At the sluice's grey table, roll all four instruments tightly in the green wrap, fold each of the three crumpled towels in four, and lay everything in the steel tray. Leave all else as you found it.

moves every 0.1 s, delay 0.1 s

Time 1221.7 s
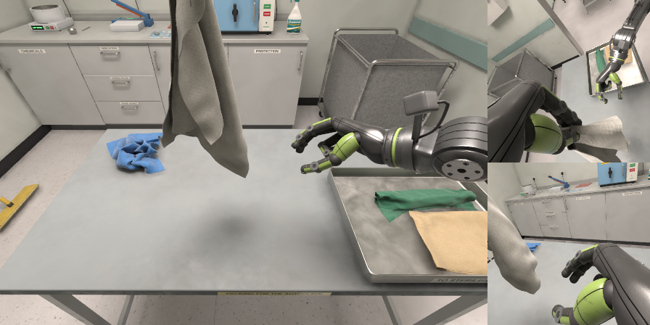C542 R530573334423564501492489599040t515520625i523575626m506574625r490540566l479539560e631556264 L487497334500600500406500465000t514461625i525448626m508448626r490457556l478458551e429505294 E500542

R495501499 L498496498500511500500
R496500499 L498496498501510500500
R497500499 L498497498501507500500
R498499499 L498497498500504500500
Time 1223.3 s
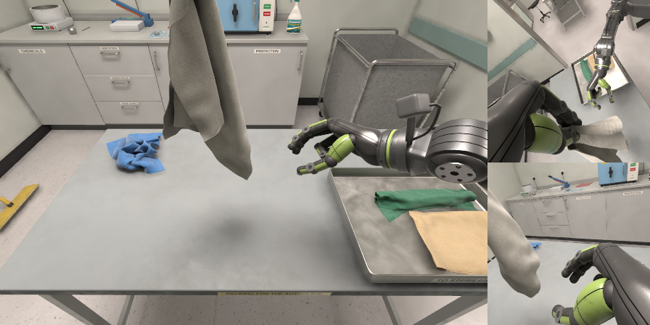C542 R529574334423564501492489599040t515520625i523575626m506574625r490540566l479539560e630556265 L487495334500600500401500483000t514461625i525448626m508449626r490457556l478458551e436504294 E500542

hold
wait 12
R498500500499498501500
R497502501498497502500
R495504503497495505500
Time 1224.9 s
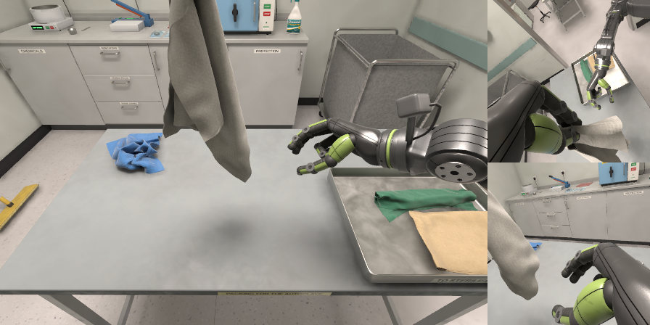C542 R528574334423564500491490599040t515520625i523575626m506574625r490540566l479539560e630556266 L487495334500600500401500483000t514461625i525448626m508449626r490457556l478458551e436504294 E500542

R494506506496492507500
R493508508495490508500
R492509509494490510500
R491509509494489511500
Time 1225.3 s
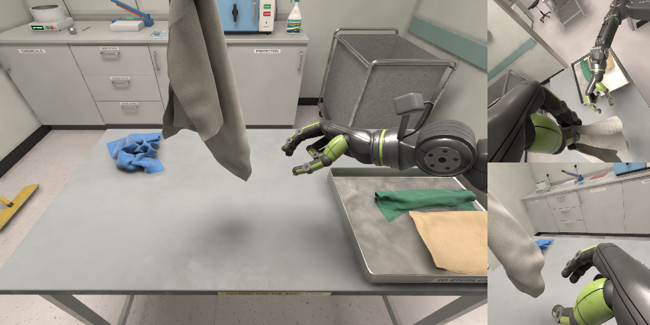C542 R526577336418556487481495598040t515520625i523575626m506574625r490540566l479539560e628559269 L487495334500600500401500483000t514461625i525448626m508449626r490457556l478458551e436504294 E500542

R491509509494489511500
R490509509494489511500 L498499498
R490509508494488511500
R490510508494488511500
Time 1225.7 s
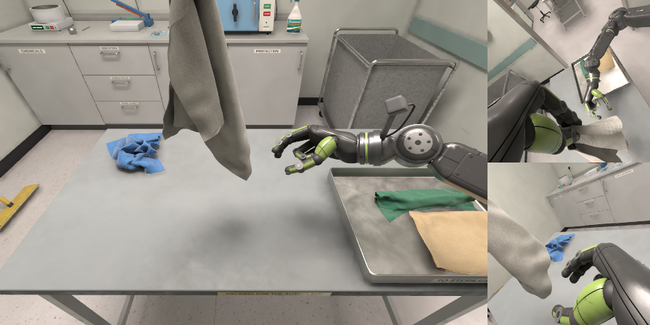C542 R522581340414539468465500594040t515520625i523575626m506574625r490540566l479539560e623569276 L487495334500600500401500483000t514461625i525448626m508449626r490457556l478458551e435504294 E500542

R490510508494489511500
R489509508494489510500
R489509508494489510500
R489509506494490510500e471527516
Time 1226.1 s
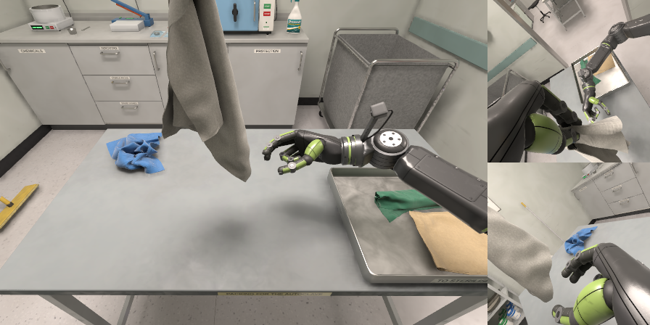C542 R518585343416521450449501586040t515520625i523575626m506574625r490540566l479539560e614580283 L486495334500600500401500483000t514461625i525448626m508449626r490457556l478458551e435504294 E500542

R489509504495491509500e470528513
R488508500496493506500e476521509
R488507496497495504500e483514505 L499499498
R488506492e489513500
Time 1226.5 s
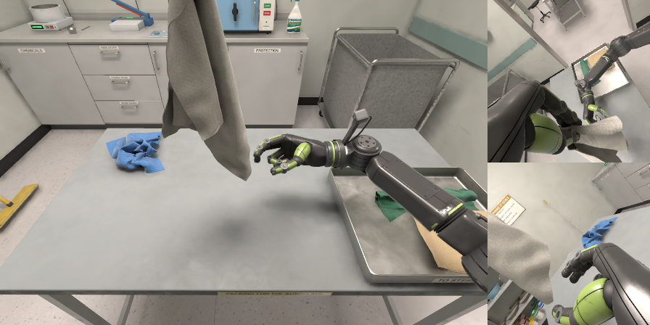C542 R515587345421507439439500579040t515520625i523575626m506574625r490540566l479539560e602590289 L486495334500600500401500483000t514461625i525448626m508449626r490457556l478458551e436503294 E500542

R488505491
R489503491500500500500
R490503492
R493502493
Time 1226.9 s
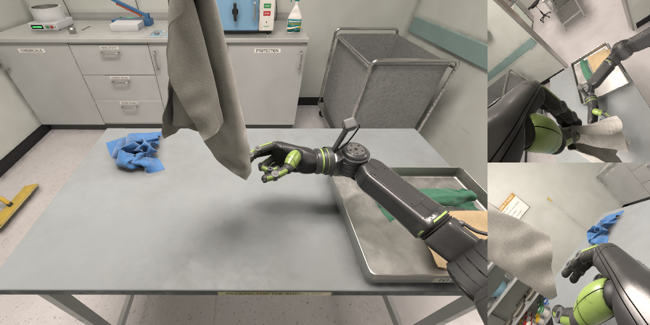C542 R509590341423504436436500577040t515520625i523575626m506574625r490540566l479539560e600595288 L486495334500600500401500483000t514461625i525448626m508449626r490457556l478458551e436504294 E500542

R495501495
hold
hold
hold
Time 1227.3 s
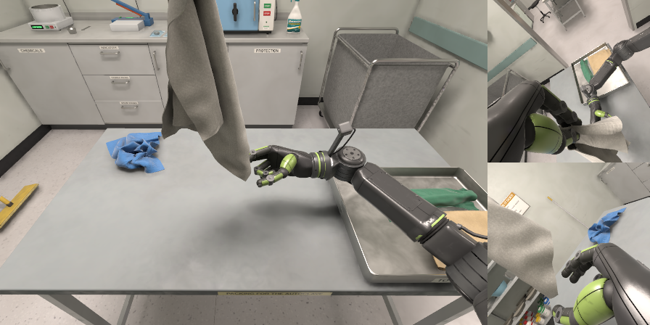C542 R507591340423504436436500577040t515520625i523575626m506574625r490540566l479539560e599595287 L486495334500600500401500483000t514461625i525448626m508449626r490457556l478458551e436504294 E500542

R499498498
R498498498
R496498497
R495497496
R495495496
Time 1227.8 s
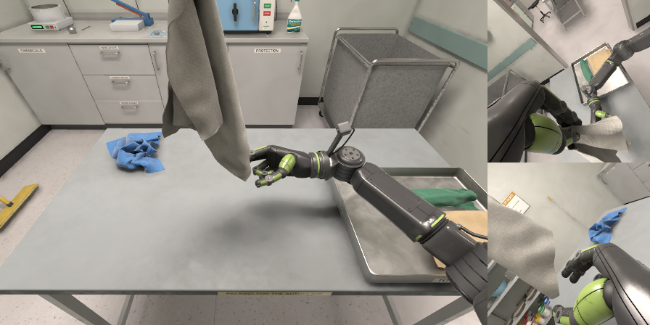C542 R506591339423504436436500577040t515520625i523575626m506574625r490540566l479539560e599595287 L486495334500600500401500483000t514461625i525448626m508449626r490457556l478458551e436504294 E500542

R495494497
R497494497
R498495497
R499495499
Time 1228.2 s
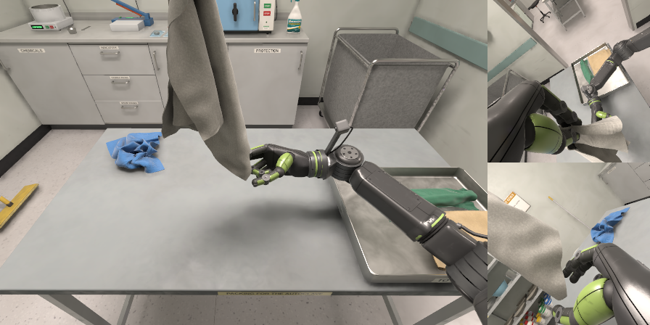C542 R505589338423504436436500577040t515520625i523575626m506574625r490540566l479539560e600595288 L486495334500600500401500483000t514461625i525448626m508449626r490457556l478458551e436504294 E500542

hold
hold
hold
Rt500506500i500495500m500495500
hold
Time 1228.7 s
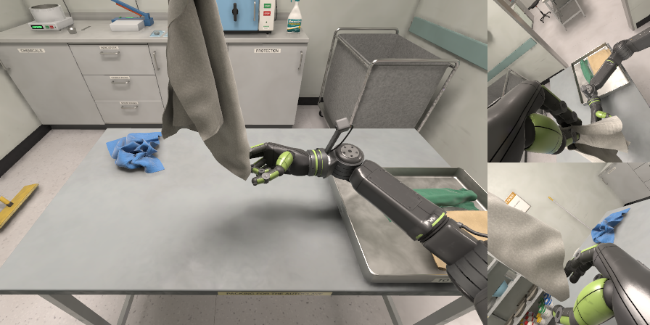C542 R505588338423504436436500577040t515520625i523575626m506574625r490540566l479539560e600595288 L486495334500600500401500483000t514461625i525448626m508449626r490457556l478458551e436504294 E500542

Rt500506500i500495500m500495500
Rt500506500i500494500m500495500
Rt500505500i500495500m500495500
Rt500505500i500494500m500495500
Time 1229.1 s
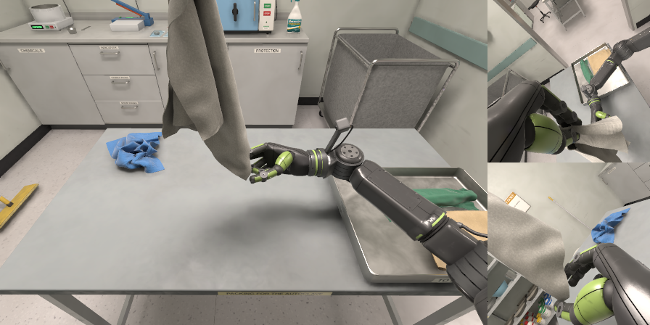C542 R505588338423504436436500577025t515528625i523567626m506567625r490540566l479539560e600595288 L486495334500600500401500483000t514461625i525448626m508449626r490457556l478458551e436504294 E500542

Rt500505500i500494500m500495500
Rt500505500i500494500m500495500
Rt500505500i500494500m500495500
Rt500505500i500494500m500495500
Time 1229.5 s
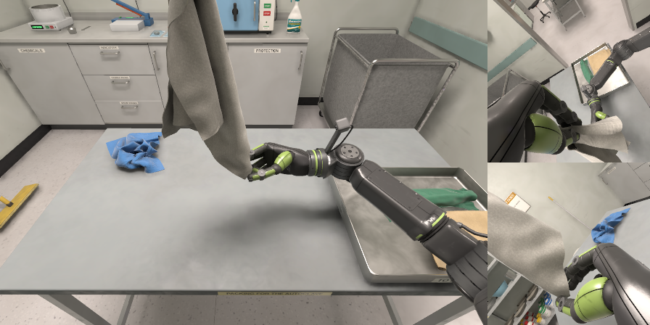C542 R505588338423504436436500577012t515534625i523560626m506561625r490540566l479539560e600595288 L486495334500600500401500483000t514461625i525448626m508449626r490457556l478458551e436504294 E500542

Rt500505500i500494500m500495500
Rt500506500i500494500m500495500
Rt500506500i500493500m500495500
Rt500507500i500493499m500495500
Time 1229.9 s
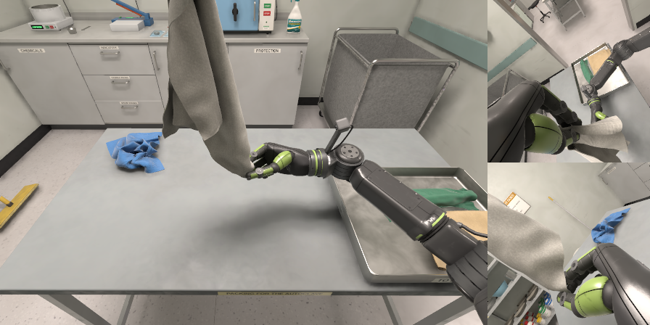C542 R505588338423504436436500577000t515539625i524554626m506555625r490540566l479539560e600595288 L486495334500600500401500483000t514461625i525448626m508449626r490457556l478458551e436504294 E500542

Rt500508499i500493498m500494500
Rt500505498m500493499
Rt501511497i498494498m499494498
Rt502524492i496490496m498489494r500500497l500500498
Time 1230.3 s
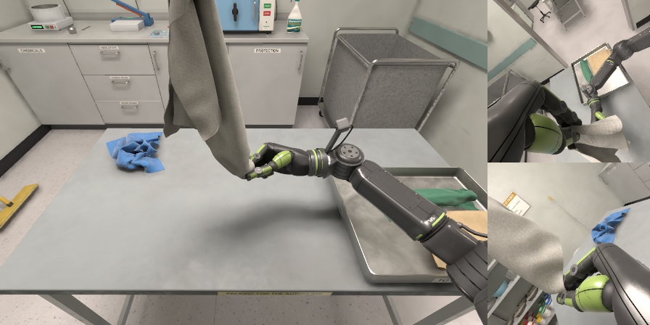C542 R505588338423504436436500577000t515538626i525550626m507551627r490540566l479539560e600595288 L486495334500600500401500483000t514461625i525448626m508449626r490457556l478458551e436504294 E500542

Rt504535487i494486494m498486492
Rt505538484i494484493m499484491r500500497l500500497
Rr500500497l501500497
Ri493488494r500500497
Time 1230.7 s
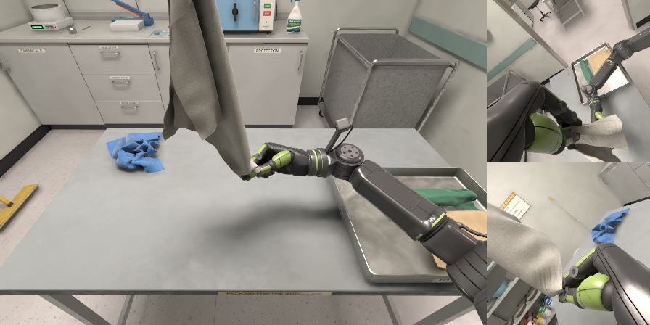C542 R505588338423504436436500577000t513541626i525547625m505551627r490540563l479539557e600595288 L486495334500600500401500483000t514461625i525448626m508448626r490457556l478458551e436504294 E500542

Rr500500497l501500498
Rr500500497l500500498
Rl500500498
Rr500501497l500500498
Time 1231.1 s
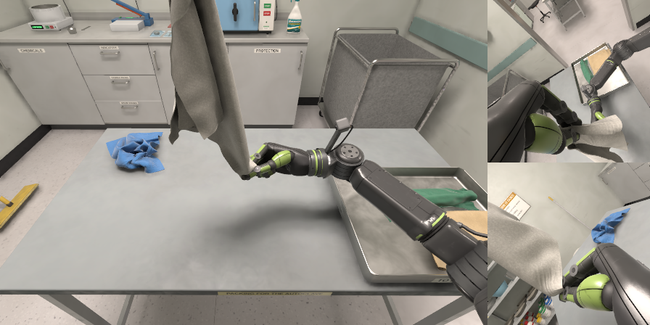C542 R505588338423504436436500577000t513543625i525547625m505551627r491540560l479539554e600595288 L486495334500600500401500483000t514461625i525448626m508448626r490457556l478458551e436504294 E500542

Rl500501498
hold
Rr499501499l500501499
Rl500501499
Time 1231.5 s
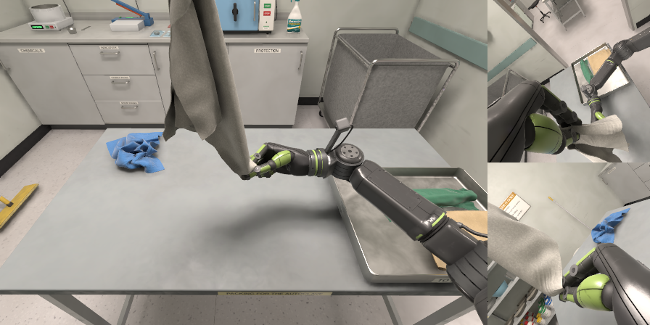C542 R505588338423504436436500577000t513543625i525547625m505551627r491541557l479540552e600595288 L486495334500600500401500483000t514461625i525448626m508448626r490457556l478458551e436504294 E500542

Rr499501499
Rr500501499l500501499
Rr500502499
hold
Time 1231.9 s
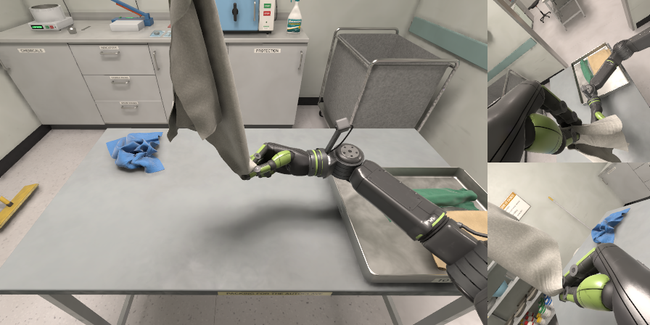C542 R505588338423504436436500577000t513543625i525547625m505551627r490543556l478542551e600595288 L486495334500600500401500483000t514461625i525448626m508448626r490457556l478458551e436504294 E500542

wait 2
R501496498501501499500 L498501498500498500500
R504494498502502497500 L495503498500496500500
R508490498504504494500 L491506499500494500500
R510486498505505491500 L489510499500492500500e476508500
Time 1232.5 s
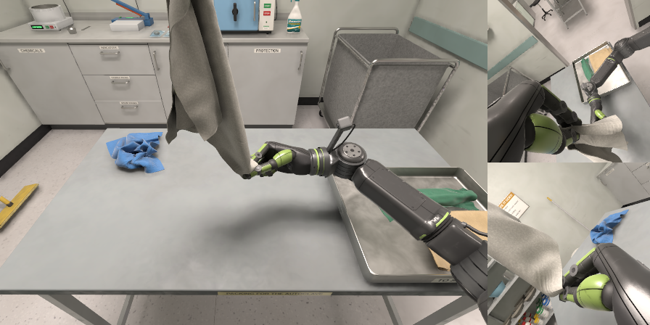C542 R505587338422506437437500578000t513543625i525547625m505551627r490543556l478542551e601594287 L486496333500600500402500480000t514461625i525448626m508449626r490457556l478458551e434504294 E500542

R513483497507506490500 L486512498500489500500e471510499
R515481497508507488500 L484514498500487500500e470513498
R516480497508508487500 L483515498500487499500
R516479497508508487500 L483515499500487500500
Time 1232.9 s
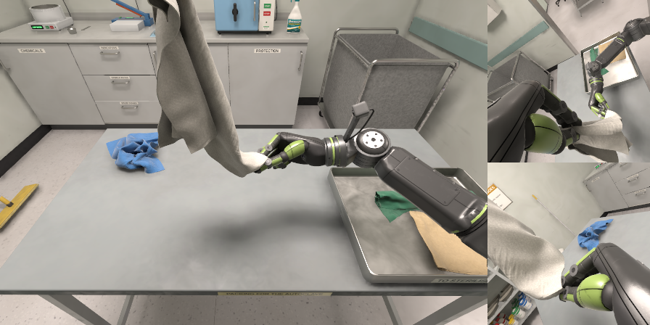C542 R511582338419524446445502583000t513543625i525548625m505551627r490543556l478542551e610584285 L480502334500600500406500465000t514461625i525448626m508449626r490457556l478458551e422509294 E500542

R515479497508508487500 L483515499500487500500
R515478497508508487500 L483516499500486500500
R514476496507507486500 L483515499500487500500
R513474496506506486500 L483516500500487500500
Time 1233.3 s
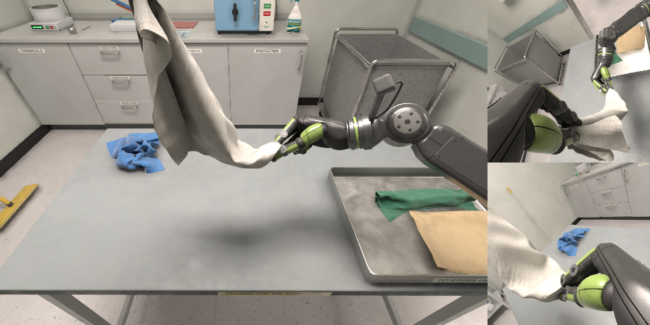C542 R518574338420546460456501590000t513544625i526548625m505551627r490543556l478542551e619571281 L473509334500600500415500447000t514461625i525448626m508449625r490457556l478458551e411514292 E500542

R513471496505506485500 L484517500500488500500
R512470496505506485500e503468500 L484517500500488500500
R512469497505506485500 L483516500500488500500
R512469496505505484500 L483516499500488500500
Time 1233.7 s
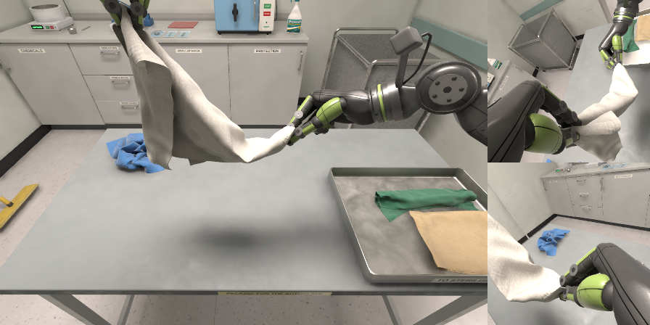C542 R525563337429565472465502594000t513544625i526548625m505551627r490543556l478542551e622558280 L466517334500600500427500432000t514461625i525448626m508449625r490457556l478458551e402519289 E500542

R511469496505505484500 L484517500500488500500
R511469496504505485500 L484517500500488500500
R511470496504506485500 L484517500500488500500
R511471496505506485500 L484516500500488500500e487507488
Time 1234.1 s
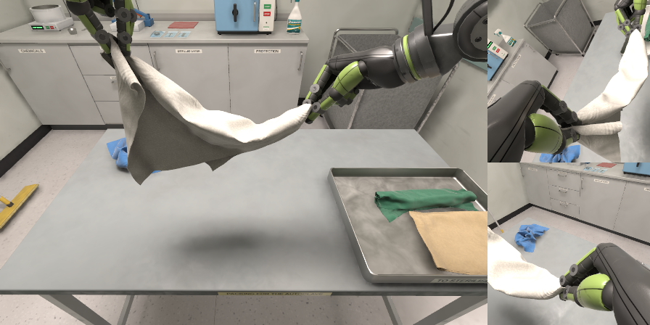C542 R531551337445582483474502596000t513544625i526548625m505551627r490543556l478542551e620547282 L459525335500600500441500420000t514461625i525448626m508449625r490457556l478458551e395524285 E500542

R510474496504505486500 L486514500500490501500
R508477496503504488500t505531485m500483490 L488511499501491501500
R506483498503502492500 L492508499501494500500
R504490499502501495500e497488499 L495505499500496500500
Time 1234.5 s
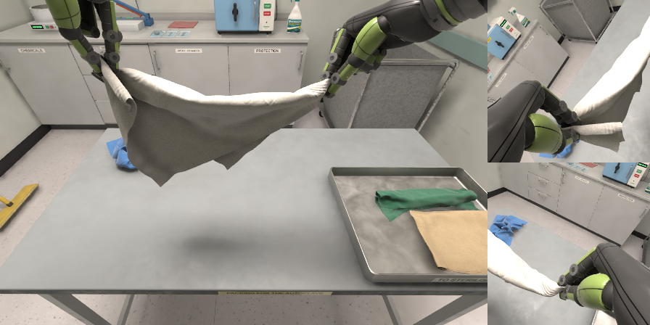C542 R536539336462592492482501598000t514545625i526549625m505551627r490543556l478542551e616536284 L453531335500600500454500411000t514461625i525448626m508449625r490457556l478458551e390526280 E500542

L498502500
R500498498
hold
hold
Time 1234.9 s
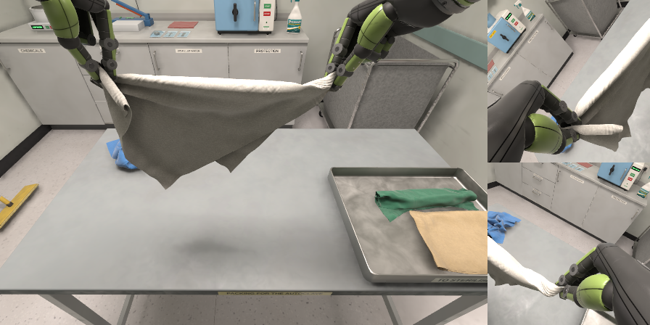C542 R537537336466594494483500599000t514546625i526549625m505552627r490543556l478542551e615533284 L452533335500600500457500410000t514461625i525448626m508449625r490457556l478458551e389527280 E500542

R500499499
hold
R501499499 L501498498
hold
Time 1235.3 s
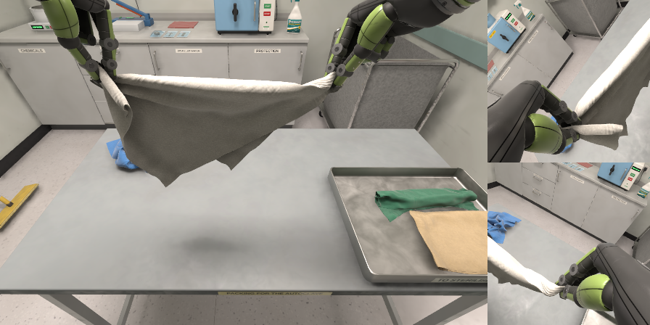C542 R537537336466594494483500599000t514546625i526549625m505551627r490543556l478542551e615533284 L452533335500600500457500410000t514461625i525448626m508449625r490457556l478458551e389527280 E500542

R501499499 L501499499
hold
hold
hold
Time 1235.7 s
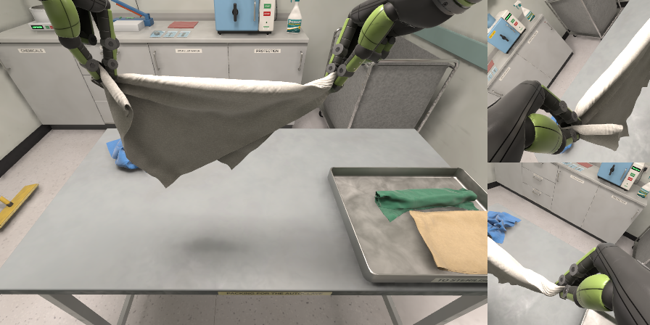C542 R537537336466594494483500599000t514546625i526549625m505551626r490543556l478542551e616533284 L452533335500600500457500410000t514461625i525448626m508449625r490457556l478458551e389527280 E500542

Rt504530486 L500499498
hold
hold
Ri492484493
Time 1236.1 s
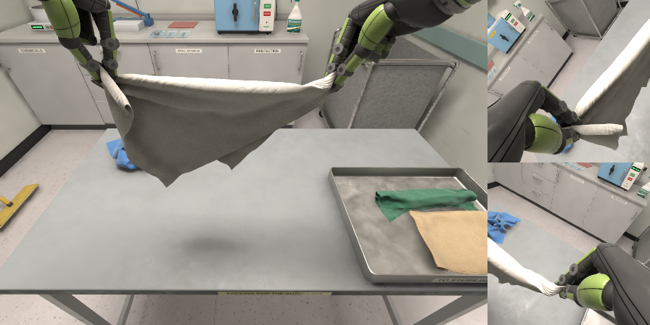C542 R537537336466594494483500599000t515546625i527550626m505551627r490543556l478542551e616533284 L452533335500600500457500410000t514461625i525448626m508449625r490457556l478458551e389527280 E500542

hold
hold
hold
hold
hold
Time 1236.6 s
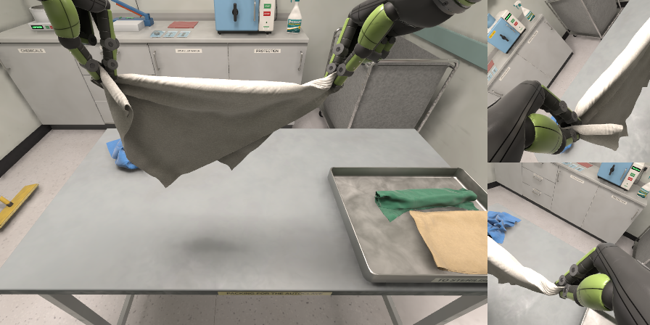C542 R537537336466594494483500599000t515546625i527550626m505551627r490543556l478542551e616533284 L452533335500600500457500410000t514461625i525448626m508449625r490457556l478458551e389527280 E500542

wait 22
R499496499500500499500 L501501499500499498500
R498491499500500498500 L503505499500499496500
R496484499501499497500 L505510499500499493500
R495477499501498496500 L508515500500498490500
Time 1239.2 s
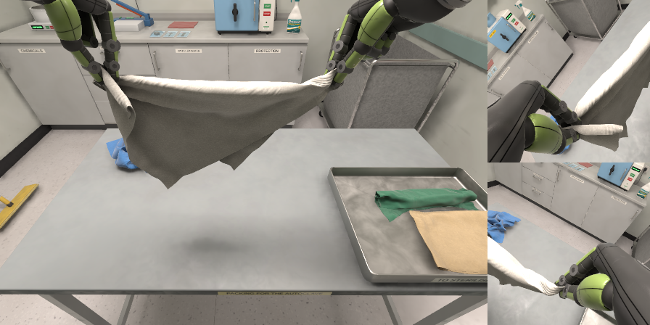C542 R537536336468594494483500598000t515546625i527550626m505551627r490543556l478542551e614532285 L453534335503600500458501409000t514461625i525448626m508449625r490457556l478458551e388528279 E500542

R493471499501497494500 L510519501499497487500
R492468500502497493500 L511521501499497486500
R492467500502497493500 L512523500500497485500
R493467500502497493500 L513523500500497485500
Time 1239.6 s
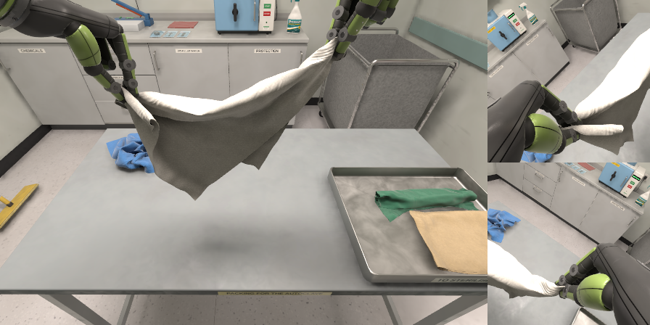C542 R535526337474597494480500598000t515546625i527550626m505551627r490543556l478542551e607524288 L457541336518598499462506408000t514461625i525448626m507449625r490457556l478458551e384536277 E500542

R492469499502497493500 L515522500499498484500
R491471499502497494500 L517520500499498484500
R489474500501497495500 L520518501499497484500
R488477500501497495500 L522517501498497484500e497511497
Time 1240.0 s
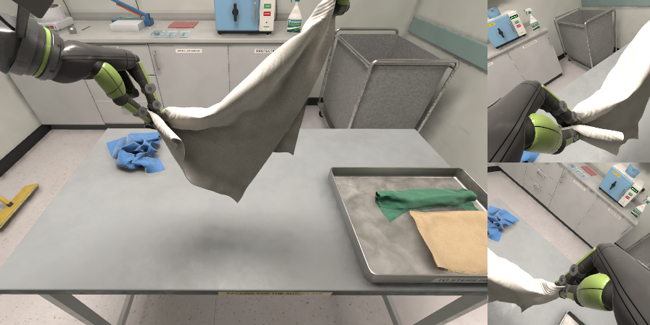C542 R532511337486599496474500597000t515546625i527550626m505551627r490543556l478542551e597513290 L465552336542591499468514406000t514461625i525448626m507449625r490457556l478458551e380544274 E500542

R487478500502497495500 L524516501498498483500
R487479500502498496500 L526514501498498483500
R487481500502498496500 L526514502498498483500
R487481500502497496500 L525514502499498484500
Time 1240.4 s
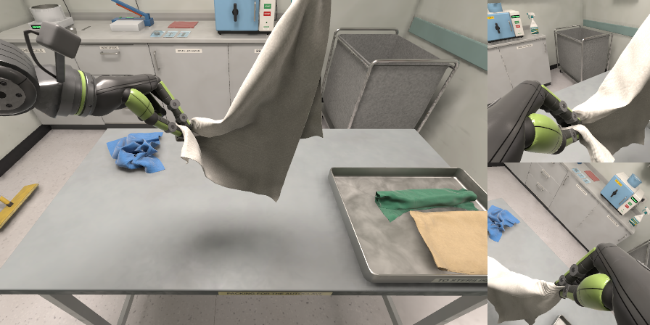C542 R526501338493600498470500596000t515546625i527551626m505551627r490543556l478542551e586506290 L476559337564577499476518405000t514461625i525448626m507449625r490457556l478458551e379550274 E500542

R489482500502497497500 L523513501499498486500
R491485500501498497500 L520510500499498488500
R494489499 L515507500499498491500
R496493499501499499500 L510504499499499494500
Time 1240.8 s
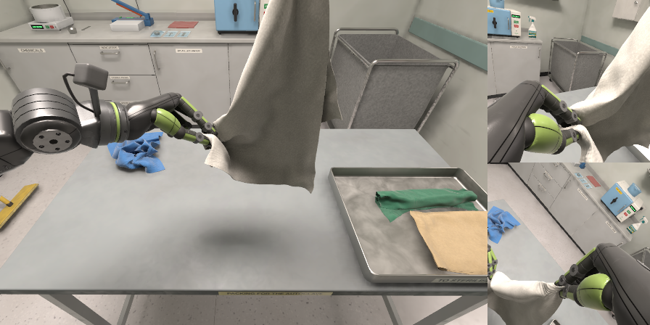C542 R521494339499600499467500594000t515546625i527551626m505550626r490543556l478542551e576500289 L487564338579562499483521404000t514461625i525448626m507449625r490457556l478458551e381556276 E500542

L505501499
hold
hold
hold
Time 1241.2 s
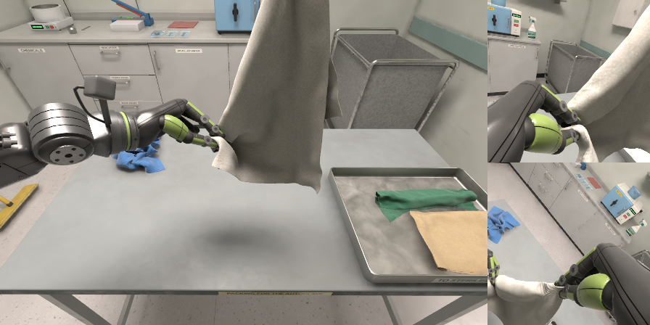C542 R519493339500600500466500594000t515546625i527551626m505551627r490543556l478542551e573499288 L489565339582557499485521403000t514461625i525448626m507449625r490457556l478458551e381558277 E500542

R502499498
R503499498 L501499500
hold
hold
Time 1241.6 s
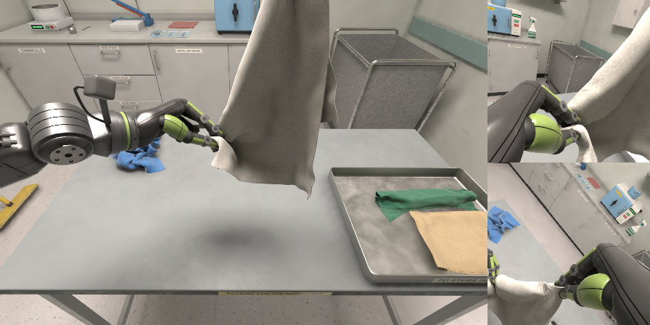C542 R520493339500600500466500594000t515546625i527551626m505551627r490543556l478542551e574499288 L489565339582557500485521403000t514461625i525448626m507449625r490457556l478458551e382558277 E500542

hold
L501499499
Lt502485494i498506498m498503497r500501502l500501501
Lt501505499i500487502m499488500r500502506l501501503
